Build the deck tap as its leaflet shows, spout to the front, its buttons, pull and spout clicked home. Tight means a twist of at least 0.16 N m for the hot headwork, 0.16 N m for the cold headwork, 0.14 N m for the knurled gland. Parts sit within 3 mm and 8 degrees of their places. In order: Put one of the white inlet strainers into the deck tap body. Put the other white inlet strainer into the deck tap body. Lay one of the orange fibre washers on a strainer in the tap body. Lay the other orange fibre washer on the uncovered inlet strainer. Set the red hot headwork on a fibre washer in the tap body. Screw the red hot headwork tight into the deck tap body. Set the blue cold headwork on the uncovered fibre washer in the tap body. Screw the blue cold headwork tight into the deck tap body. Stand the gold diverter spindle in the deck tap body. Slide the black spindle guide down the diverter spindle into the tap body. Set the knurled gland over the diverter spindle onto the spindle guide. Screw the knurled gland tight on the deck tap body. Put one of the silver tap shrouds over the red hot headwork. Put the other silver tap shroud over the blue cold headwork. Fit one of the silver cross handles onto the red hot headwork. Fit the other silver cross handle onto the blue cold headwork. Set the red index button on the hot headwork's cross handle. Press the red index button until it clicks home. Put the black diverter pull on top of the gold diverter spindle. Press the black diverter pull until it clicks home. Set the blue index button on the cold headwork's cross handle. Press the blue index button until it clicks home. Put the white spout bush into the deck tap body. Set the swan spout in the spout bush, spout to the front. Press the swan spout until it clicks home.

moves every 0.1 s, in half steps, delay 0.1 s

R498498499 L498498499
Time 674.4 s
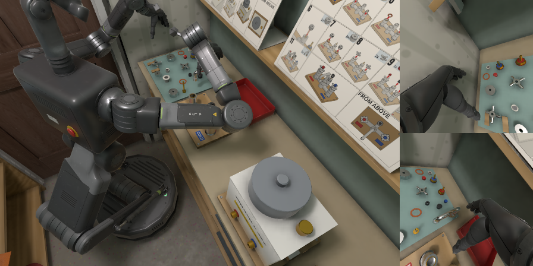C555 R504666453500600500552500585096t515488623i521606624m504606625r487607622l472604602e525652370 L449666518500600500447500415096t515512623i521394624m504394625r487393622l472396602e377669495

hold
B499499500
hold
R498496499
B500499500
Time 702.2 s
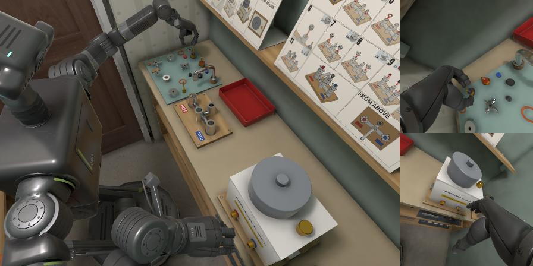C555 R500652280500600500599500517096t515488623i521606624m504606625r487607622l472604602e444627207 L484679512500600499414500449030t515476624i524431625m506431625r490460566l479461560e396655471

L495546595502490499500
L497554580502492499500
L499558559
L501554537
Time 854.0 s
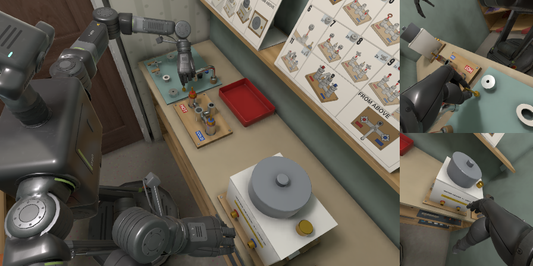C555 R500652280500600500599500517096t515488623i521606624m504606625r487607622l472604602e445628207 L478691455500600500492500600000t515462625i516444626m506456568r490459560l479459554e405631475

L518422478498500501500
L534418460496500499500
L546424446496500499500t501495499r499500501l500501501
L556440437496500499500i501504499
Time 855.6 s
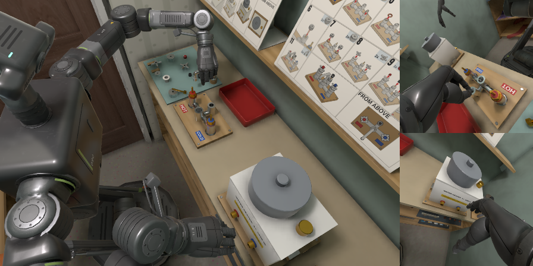C555 R500653280499600500599500517096t515488623i521606624m504606625r487607622l472604602e445628207 L501669430502600494492507599000t515459624i517447625m507456568r490459560l478460555e426627470

L458516536503500482500t500516500i498485500m500500506r500502504l500501504
L447522545505500475500m500500502l500501504
L444528548506502471500i499492500m500500502r500500502l501500502
L445532546505502467500m500500502r500500502
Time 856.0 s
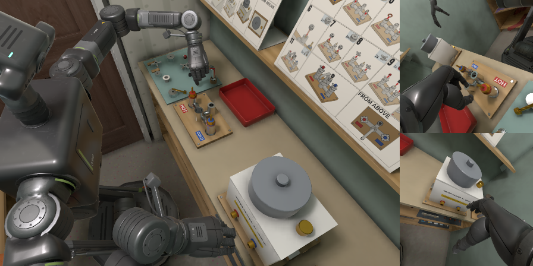C555 R500653280499600500599500517096t515488623i521606624m504606625r487607622l472604602e445628207 L492673439517598497493505600015t515474624i515432625m507457572r490461564l478461559e410629474

L449536545506502465500
L450540542506500465500r500499501
L453548539505500467500
L457554538505502469500
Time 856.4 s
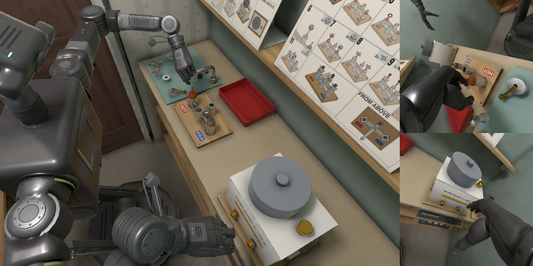C555 R500652280500600500599500517096t515488623i521606624m504606625r487607622l472604602e444628207 L484680447538592500494502600016t515475624i515431625m507456574r490460566l479461559e394630476

L467558531505502475500
L477556521503500482500
L488546510501500489500
L495532504
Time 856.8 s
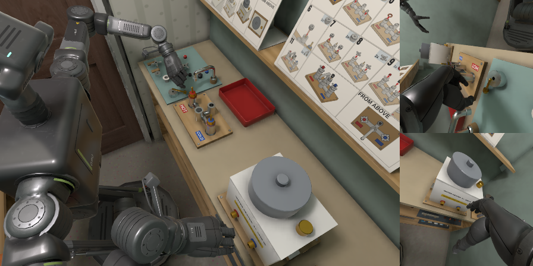C555 R500652280500600500599500517096t515488623i521606624m504606625r487607622l472604602e444628207 L478692453553585503495500600016t515475624i515431625m507456574r490460566l479461559e381629474

L498516501
hold
L502500499
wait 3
L498510501500502500500
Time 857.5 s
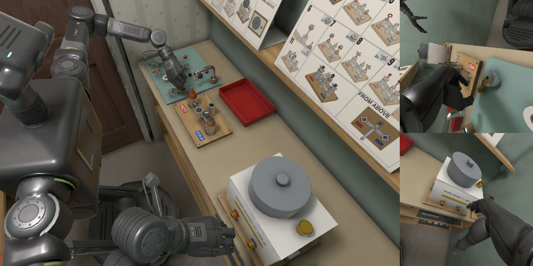C555 R500652280500600500599500517096t515488623i521606624m504606625r487607622l472604602e445628207 L478695453553585503495500600016t515475624i515431625m507456574r490460566l479461559e381629474

L498522501
L498536501
L500542500t500498500i500502500
L500536500t500496500i500505500
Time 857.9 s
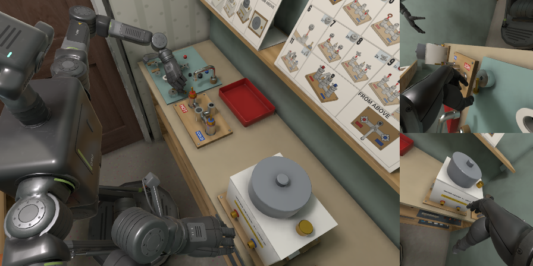C555 R500652280500600500599500517096t515488623i521606624m504606625r487607622l472604602e445628207 L477701453553585502496500600016t515475624i515431625m507456574r490460566l479461559e383629475

L500528500
L500514500t500496500i500505500
Lt500497500i500505500
Lt500497500i500505500
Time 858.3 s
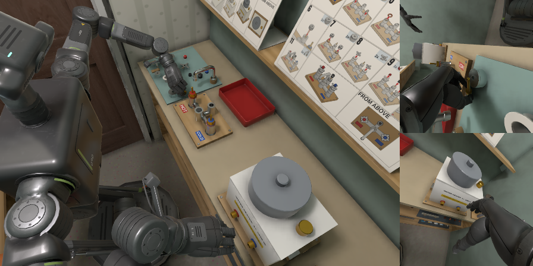C555 R500652280500600500599500517096t515488623i521606624m504606625r487607622l472604602e445628207 L477705453553585502496500600009t515470624i515437626m507456574r490460566l479461559e385630475

Lt500497500i501505500
L502500499t500499500i500503499
Lt501493498i501508497m500500498r500500499l500500499
Lt501488496i502513495m500500497r500500497l500500497
